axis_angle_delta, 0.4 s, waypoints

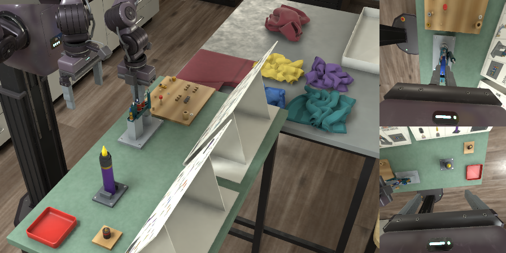R 441 -289 328, 0 0 -100, 0 -100 0, 110. L 438 -38 146, -1 1 -100, 100 1 -1, 11. Base. Camera 1134 -1083 1047, -34 69 -63, 90 44 0

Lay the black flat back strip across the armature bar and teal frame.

right position: 0.0 0.0 0.0; rotation: -0.73 -0.68 0.01 0.1
left position: 0.0 0.0 1.0; rotation: -0.56 -0.15 0.81 0.7; gripper: 2.6
base: 0.0 0.0 0.0
